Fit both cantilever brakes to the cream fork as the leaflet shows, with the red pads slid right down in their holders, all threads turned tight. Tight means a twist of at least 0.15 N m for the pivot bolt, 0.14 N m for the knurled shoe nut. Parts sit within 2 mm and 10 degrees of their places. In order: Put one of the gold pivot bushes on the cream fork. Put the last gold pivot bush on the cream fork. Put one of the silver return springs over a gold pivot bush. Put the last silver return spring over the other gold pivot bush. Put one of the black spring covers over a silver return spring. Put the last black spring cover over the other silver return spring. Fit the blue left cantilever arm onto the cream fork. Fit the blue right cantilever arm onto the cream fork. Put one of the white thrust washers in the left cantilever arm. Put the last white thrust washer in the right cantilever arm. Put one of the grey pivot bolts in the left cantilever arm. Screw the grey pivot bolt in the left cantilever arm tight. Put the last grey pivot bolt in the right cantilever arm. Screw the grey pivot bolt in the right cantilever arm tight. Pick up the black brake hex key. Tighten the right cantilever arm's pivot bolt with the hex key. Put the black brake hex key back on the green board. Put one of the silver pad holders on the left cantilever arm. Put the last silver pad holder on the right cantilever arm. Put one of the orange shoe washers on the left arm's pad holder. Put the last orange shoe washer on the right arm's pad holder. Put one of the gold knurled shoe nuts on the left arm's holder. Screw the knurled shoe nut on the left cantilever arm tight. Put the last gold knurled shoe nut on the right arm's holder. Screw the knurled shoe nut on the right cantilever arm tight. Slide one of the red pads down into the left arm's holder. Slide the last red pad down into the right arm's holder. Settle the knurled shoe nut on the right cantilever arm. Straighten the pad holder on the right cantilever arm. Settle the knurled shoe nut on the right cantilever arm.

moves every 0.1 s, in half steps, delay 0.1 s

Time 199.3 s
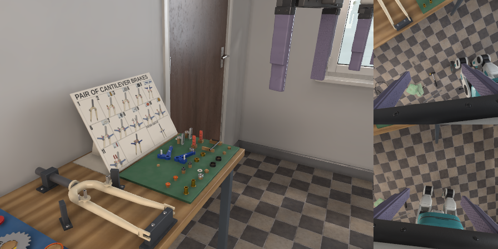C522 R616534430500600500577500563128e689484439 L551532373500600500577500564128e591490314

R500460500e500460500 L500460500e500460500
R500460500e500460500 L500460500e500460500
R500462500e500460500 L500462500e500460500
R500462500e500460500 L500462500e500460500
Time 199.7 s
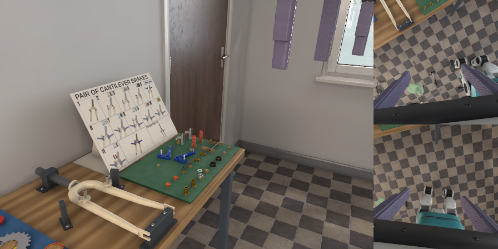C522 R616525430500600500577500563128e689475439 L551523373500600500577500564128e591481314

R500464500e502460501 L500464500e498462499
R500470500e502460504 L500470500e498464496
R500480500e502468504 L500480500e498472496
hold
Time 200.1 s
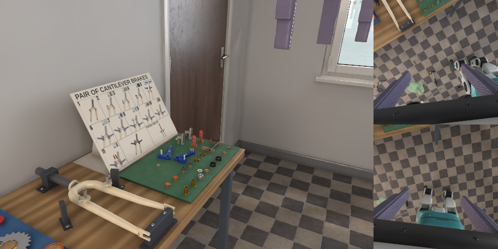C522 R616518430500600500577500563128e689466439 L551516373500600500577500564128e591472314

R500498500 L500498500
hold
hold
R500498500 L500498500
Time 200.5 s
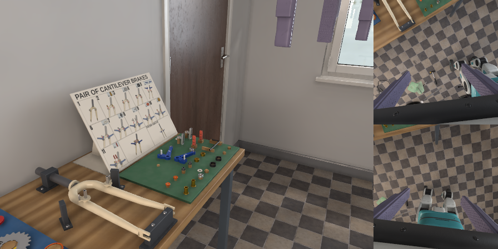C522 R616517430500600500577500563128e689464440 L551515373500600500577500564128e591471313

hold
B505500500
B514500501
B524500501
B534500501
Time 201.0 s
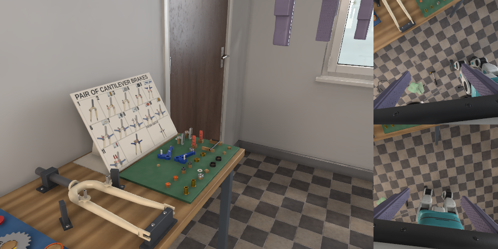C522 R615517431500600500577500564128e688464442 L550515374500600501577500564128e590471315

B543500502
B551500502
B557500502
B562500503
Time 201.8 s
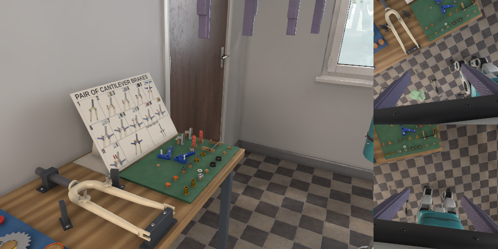C522 R584517467500600500576500565128e657464478 L519515409500600500576500565128e560471350

B559500503
B554500502
B548500502
B539500502
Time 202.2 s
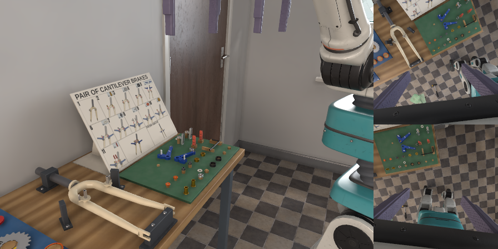C522 R566517487500600500576500565128e639464498 L502515428500600500576500565128e544471370

B530500501
B520500501
B510500500
B502500495
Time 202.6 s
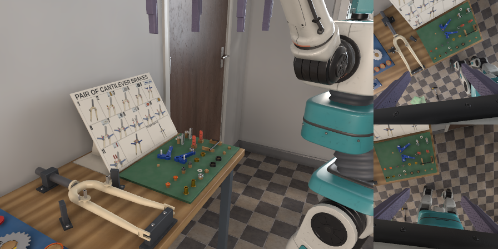C522 R556517497500600500576500566128e629464509 L492515438500600500575500566128e534471380

B499500482
B500500466
L499500504 B501500451
B501500441
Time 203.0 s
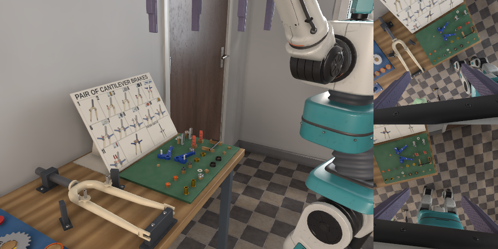C522 R561517502500600500580500560128e636464509 L493515448500600500580500560128e529471390

R500500503 L500500503 B500500435
B500500435
B500500440
R500500500 B500500449
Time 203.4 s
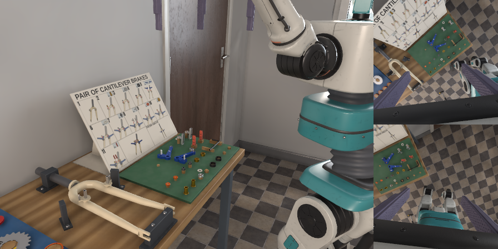C522 R572517514500600500589500545128e646464507 L496515472500600500589500545128e522470406

B500500462
B500500479
L500500497
R497500498 L498500496
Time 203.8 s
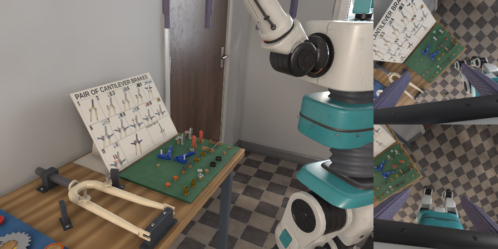C522 R582517520500600500594500534128e654464505 L501515489500600500594500534128e519470419

hold
hold
hold
hold
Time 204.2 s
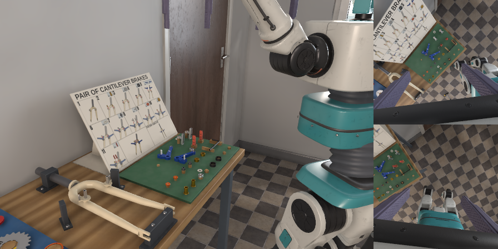C522 R581517520500600500594500534128e654464505 L501515488500600500594500534128e519471419

hold
L499502484500506500460
L499508464500512500460
L496522438500514500460
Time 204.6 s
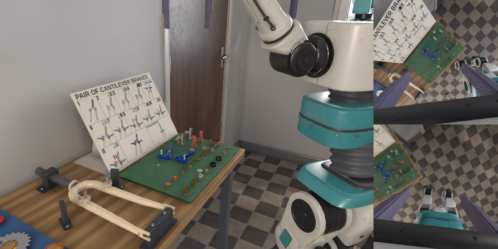C522 R581517520500600500594500534128e654464505 L501515487500600500595500532128e519471417

L495538416500518500460e481552421
L494560411500520500460e492556410
L494578411498522499460e509550407
L496590418497524500460e524540413
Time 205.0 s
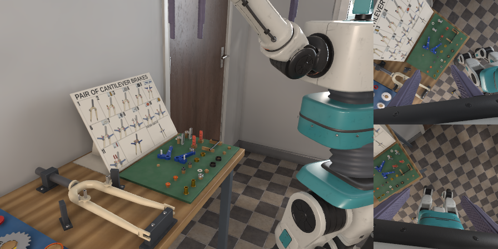C522 R581517520500600500594500534128e654464505 L500524470500600501598500520064e515482401

L497598423497524500500e527544423
L497602430498524499500e521554431
L497606440498524499500e522552439
L496610448499524502500e522550449
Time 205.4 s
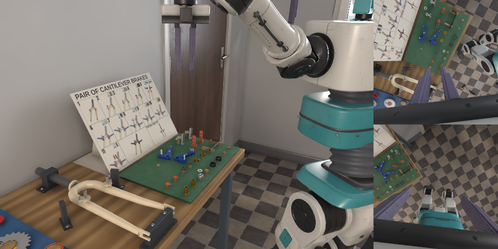C522 R581517520500600500594500534128e654464505 L499546453500600501600500501024e520493382

L497612453499524502500e521546458
L499616464497522500500
L499616472497520500500
L499600482500520500500
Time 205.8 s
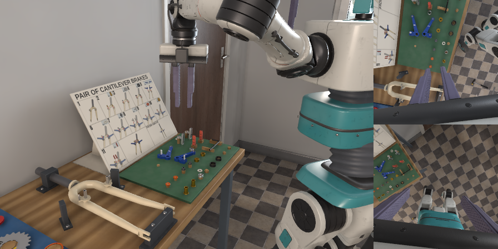C522 R581517520500600500594500534128e654464505 L498574443500600500598500480024e525503372

L500578490500520500500
L501550496499516502500
L501528498500512500500
L501512498500506500500
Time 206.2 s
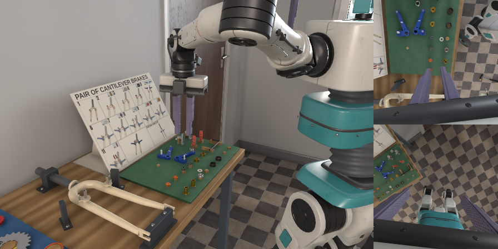C522 R581517520500600500594500534128e654464505 L498590441500600500594500467024e524505373

hold
hold
hold
L509518492500508500500
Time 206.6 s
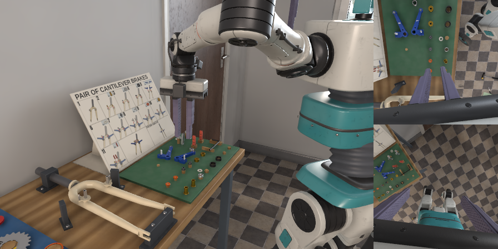C522 R581517520500600500594500534128e654464505 L498591440500600500594500465024e524505373

L519540481500516500500
L526566475500522500500e510508490
L530588473500528500500
L525596476500530500500
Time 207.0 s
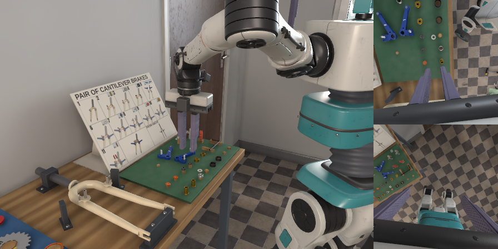C522 R581517520500600500594500534128e654464505 L503602436500600500588500453024e526505371

L519590481500528500500
L512568491500522500500
L505544496500514500500
L501520498
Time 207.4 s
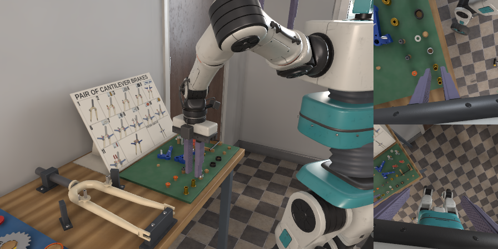C522 R581517520500600500594500534128e654464505 L506619433500600500578500437024e521507374

hold
hold
L499516502e493512500
L500532503
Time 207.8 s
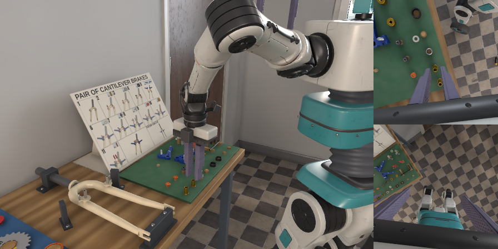C522 R581517520500600500594500534128e654464505 L506622433500600500577500436024e519508375

L500528503
L500516500
L500506500
hold
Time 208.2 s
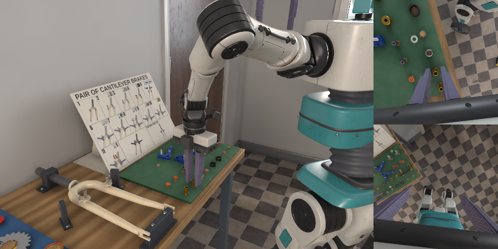C522 R581517520500600500594500534128e654464505 L506627433500600500577500436024e516510377

hold
L500500500
L500500500500502500476
hold
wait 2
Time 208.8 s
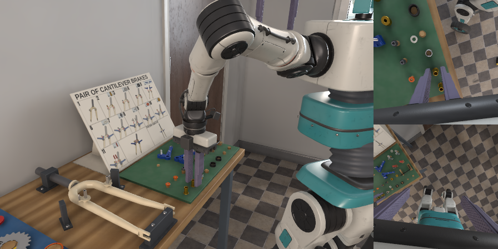C522 R581517520500600500594500534128e654464505 L506627433500600500576500435024e516510377

hold
hold
L500498500
L500490500
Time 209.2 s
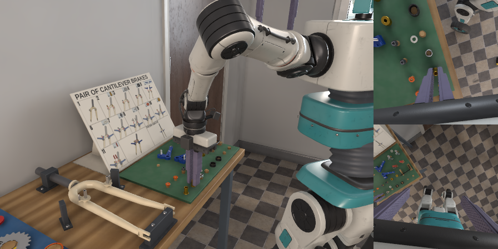C522 R581517520500600500594500534128e654464505 L506627433500600500576500435011e516510377

L498480499
L489472494
L476466489500502500500
L443460476500504500500e529486481
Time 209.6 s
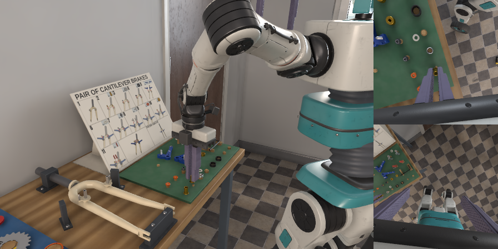C522 R581517520500600500594500534128e654464505 L504622432500600500576500435011e519508376

L414458461500508500500e526494482
L396462456500510500500e514502488
L387466451499510502500
L384468449500510503500
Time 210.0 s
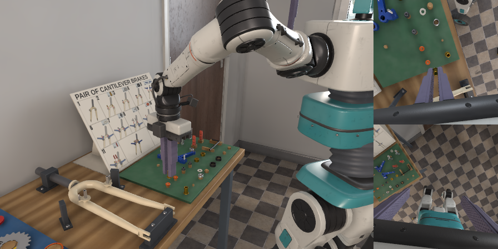C522 R581517520500600500594500534128e654464505 L485613424501600500572500431011e524507372

L384472449500510503500
L382476448499510502500
L381480449499510502500
L385486450499510502500
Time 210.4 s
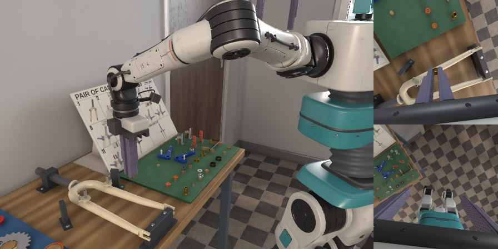C522 R581517520500600500594500534128e654464505 L456606411501600501566500425011e517512376

L396494453498510503500
L422504465498508503500
L449514478
L475512487
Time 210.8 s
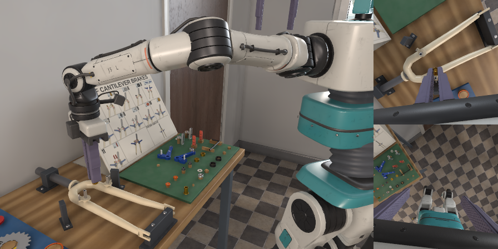C522 R581517520500600500594500534128e654464505 L438607404500600501562500422011e508518384

hold
hold
hold
L498500499
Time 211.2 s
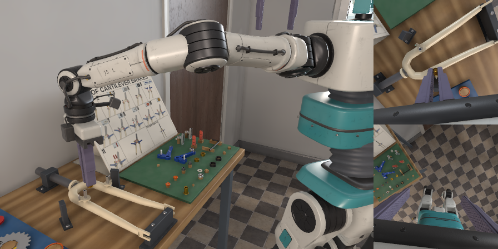C522 R581517520500600500594500534128e654464505 L437607403500600500562500422011e507519385

L494502498
L492504497
L494504495
L491504496
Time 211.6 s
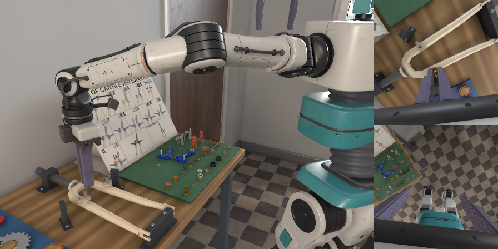C522 R581517520500600500594500534128e654464505 L436608402500600500562500422011e507519386

L491504496
L491504496
L494504495
L498504499
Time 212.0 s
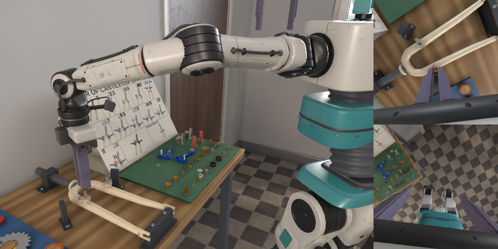C522 R581517520500600500594500534128e654464505 L434609401500600500562500422011e506520387

L500504500
L500504500
L500504500
L500504500
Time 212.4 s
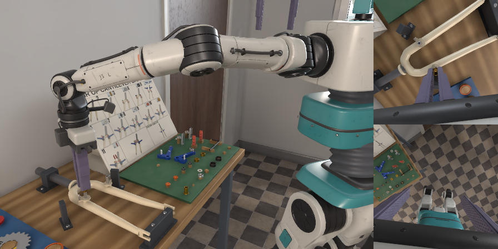C522 R581517520500600500594500534128e654464505 L434610401500600500562500422011e505521387

L500506500
L500508500
L500508500
L500508500
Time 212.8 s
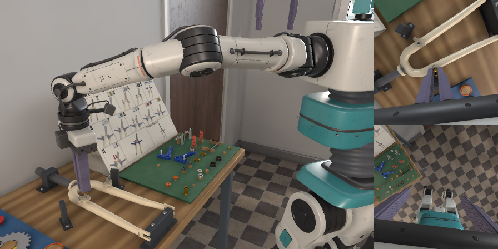C522 R581517520500600500594500534128e654464505 L434611401500600500562500422011e505521388

L500510500
L500510500
L500510500
L500510500
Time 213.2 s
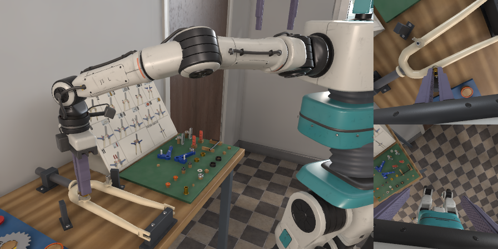C522 R581517520500600500594500534128e654464505 L434613401500600500562500422011e505522388

L500508500
L500508500
L500506500
hold
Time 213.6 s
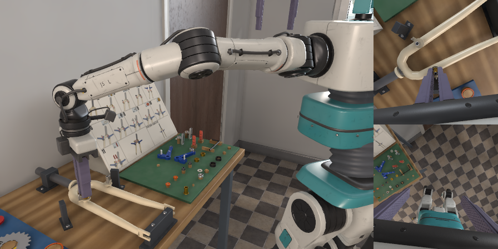C522 R581517520500600500594500534128e654464505 L434615401500600500562500422011e504522389

hold
L500502500500502500513
hold
hold
hold
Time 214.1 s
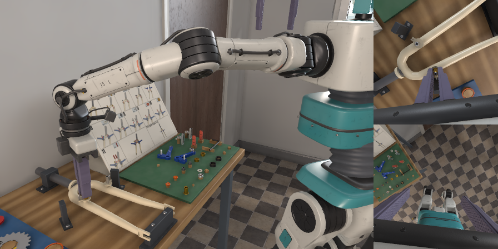C522 R581517520500600500594500534128e654464505 L434615401500600500561500421024e504522389

hold
hold
L500494500
L500478500
L513470502500496500500
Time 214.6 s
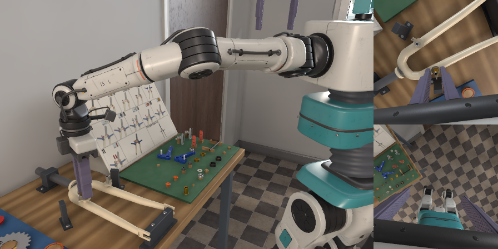C522 R581517520500600500594500534128e654464505 L434613401500600500561500421024e505522388

L543474512500492500500
L574486525500488500500
L602496533500484500500
L619506538501482498500e558462451
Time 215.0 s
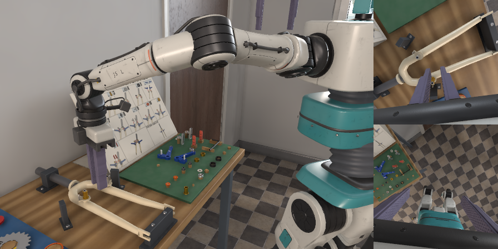C522 R581517520500600500594500534128e654464505 L449610406499600499568500427024e514514379

L625514543501480498500e554468460
L625520543501480498500
L626522541501480498500
L625526540501480498500
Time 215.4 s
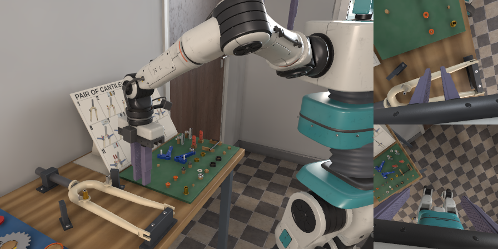C522 R581517520500600500594500534128e653464505 L473613414498600500577501437024e523508373

L619532538501480496500e514486495
L602534533501484496500
L569532524501488498500
L540526512501492498500
